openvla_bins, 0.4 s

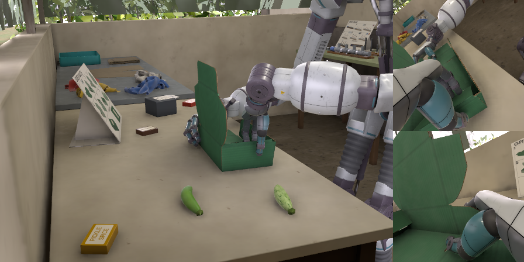R 29 38 1613, 12 75 -66, -87 -24 -43, 30, tips 34 37 151, 30 88 154, 6 87 154. L 190 52 1385, 3 97 22, 20 21 -96, 44, tips 21 -27 153, 30 -90 154, 6 -93 154. Base. Camera 1285, -3 -96 -28

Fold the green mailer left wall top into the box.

131 129 130 128 128 128 87 129 129 128 128 130 129 127 129 129 132 128 125 126 120 125 100 128 131 128 128 125 128 128 127 128 128 128 128
